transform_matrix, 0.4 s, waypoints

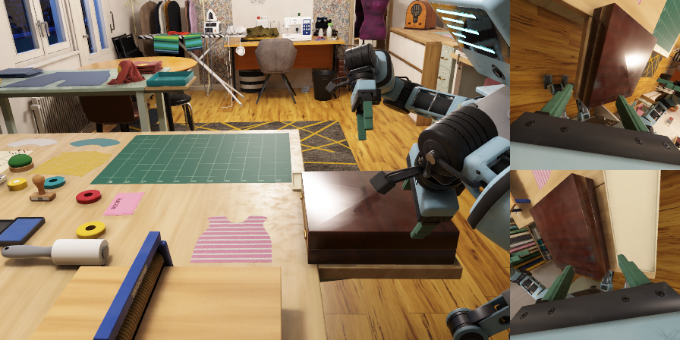R 441 -206 161, -1 59 -81, 1 -81 -59, 80. L 435 232 167, 0 -60 -80, 1 -80 60, 80. Base. Camera 652 885 523, 7 -91 -40, -100 -6 -3
right matrix: 1.000 0.007 -0.015 0.441 0.014 -0.806 0.591 -0.206 -0.008 -0.591 -0.806 0.161; gripper: 0.080
left matrix: 1.000 0.011 0.002 0.435 0.010 -0.798 -0.603 0.232 -0.005 0.603 -0.798 0.167; gripper: 0.080
base: 0.000 0.000 0.000

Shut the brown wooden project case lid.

done
